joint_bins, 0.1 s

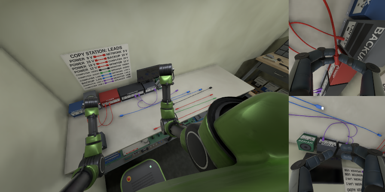R joints 17 24 118 -21 -103 -135, 582 -384 1107, 27 12 -95, -39 92 0, 16, tips 0 -17 130, 12 16 131, -12 16 131. L joints -10 20 93 -21 -58 -152, 700 147 967, 31 -1 -95, 92 25 30, 5, tips 0 11 128, 12 -11 130, -12 -11 130. Torso joints 660. Base. Head -24 50. Camera 103 -33 1661, 58 -26 -77, -41 -91 0

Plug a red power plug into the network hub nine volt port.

128 128 128 128 128 128 32 128 128 128 128 128 128 128 128 128 134 127 135 123 115 134 0 128 128 128 128 128 128 128 128 128 128 128 128 128 128 128
